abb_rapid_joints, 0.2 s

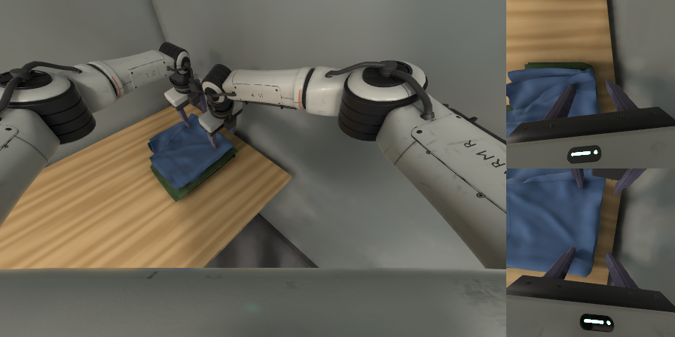R joints 90 -10 -106 52 -94 62 17, 595 110 879, 31 14 -94, 72 -68 14, 76. L joints 87 14 -102 37 -93 68 73, 707 231 876, 27 10 -96, 72 -68 14, 75. Torso joints 366. Base. Head 0 55. Camera 142 0 1324, 57 0 -82, 0 -100 0
T_ROB_R: MoveAbsJ [89.7,-9.6,-105.7,51.8,-93.6,62.1,17.2], vmax, fine, tool0;
T_ROB_R: g_MoveTo 75.5;
T_ROB_L: MoveAbsJ [87.4,14.4,-102.3,37.0,-93.1,67.8,73.2], vmax, fine, tool0;
T_ROB_L: g_MoveTo 74.9;
Set_torso [365.8];
Set_base [0.0,0.0,0.0];
Set_head [0.0,55.1];

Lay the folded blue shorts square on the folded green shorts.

T_ROB_R: MoveAbsJ [90.7,-9.5,-105.3,52.5,-93.3,62.9,17.5], vmax, fine, tool0;
T_ROB_R: g_MoveTo 78.5;
T_ROB_L: MoveAbsJ [88.6,16.0,-102.5,40.1,-93.4,68.2,74.7], vmax, fine, tool0;
T_ROB_L: g_MoveTo 78.9;
Set_base [-0.2,0.0,0.0];
Set_head [0.0,55.0];
